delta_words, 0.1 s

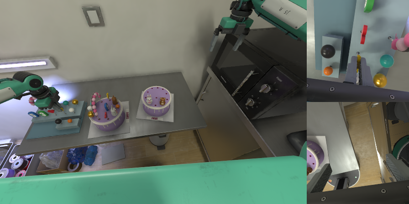R 337 284 547, -1 100 0, 100 1 7, 110. L -527 544 369, 0 100 -1, -13 1 99, 6. Base. Camera 632, 0 79 61, 100 0 0

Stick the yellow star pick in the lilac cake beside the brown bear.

R right 0 tipaway 0 L up 32 tipaway 0 open 1 B500500500
